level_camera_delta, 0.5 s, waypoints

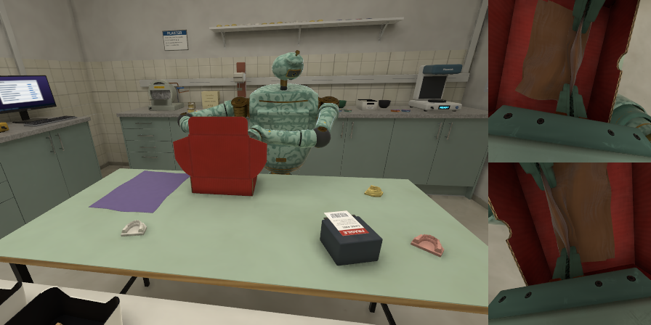R -149 454 1040, 14 99 -4, -15 -2 -99, 4. L -29 453 1028, -35 94 4, 14 1 99, 3. Base. Camera 487, -1 35 94, 100 2 0

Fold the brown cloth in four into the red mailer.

R500502502501500500498 L501502502501501499499 B500500500
